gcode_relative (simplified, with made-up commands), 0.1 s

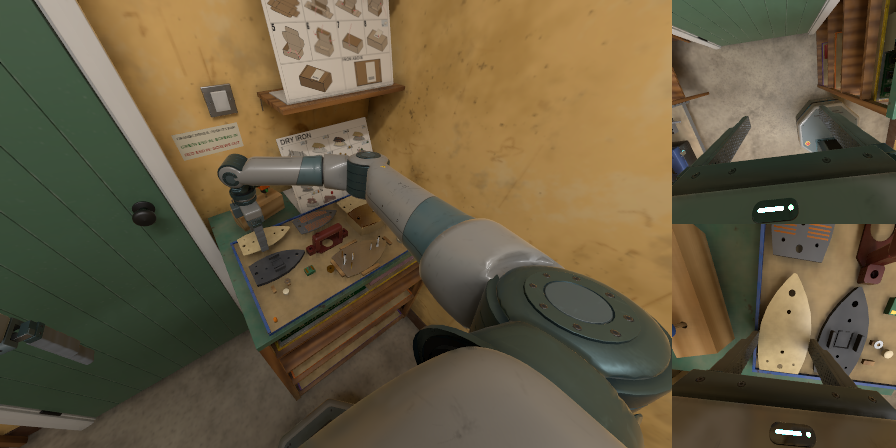R 695 -117 52, 1 0 -100, -100 2 -1, 93. L 497 345 141, 0 0 -100, 0 -100 0, 128. Base. Head -34 44. Camera 125 -45 622, 59 -40 -70, -56 -83 0

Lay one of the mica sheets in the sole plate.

T1 G91 G1 X-8.3 Y-11.4 Z13.4 A0.0 B0.0 C0.0 S88.0
